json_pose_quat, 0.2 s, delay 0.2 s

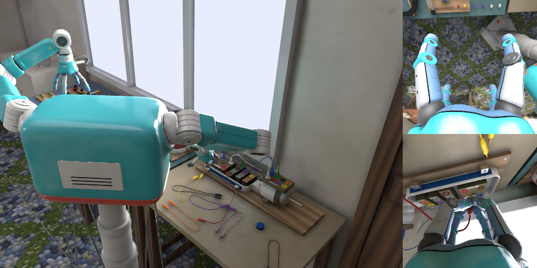R 400 -362 126, 50 -32 -80, 84 -3 54, 2, tips 0 -2 120, 6 0 123, 0 13 120, -13 0 120. L 406 259 474, 1 0 -100, 0 -100 0, 126, tips 0 73 123, 73 0 123, 0 -73 123, -73 0 123. Base. Camera -930 -368 1046, 86 4 -50, 5 -100 2
{"right": {"position": [0.400, -0.362, 0.126], "rotation": [0.303, 0.713, 0.626, 0.086], "gripper": 0.002, "thumb": [0.000, -0.002, 0.120], "index": [0.006, 0.000, 0.123], "middle": [0.000, 0.013, 0.120], "ring": [-0.013, 0.000, 0.120]}, "left": {"position": [0.406, 0.259, 0.474], "rotation": [0.000, 1.000, 0.000, 0.003], "gripper": 0.126, "thumb": [0.000, 0.073, 0.123], "index": [0.073, 0.000, 0.123], "middle": [0.000, -0.073, 0.123], "ring": [-0.073, 0.000, 0.123]}, "base": [0.000, 0.000, 0.000]}

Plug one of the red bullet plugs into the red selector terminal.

{"right": {"position": [0.440, -0.411, 0.100], "rotation": [0.343, 0.653, 0.675, 0.013], "gripper": 0.000, "thumb": [0.000, 0.018, 0.104], "index": [-0.028, 0.000, 0.091], "middle": [0.000, -0.015, 0.099], "ring": [0.015, 0.000, 0.098]}, "left": {"rotation": [0.000, 1.000, 0.000, 0.002]}}
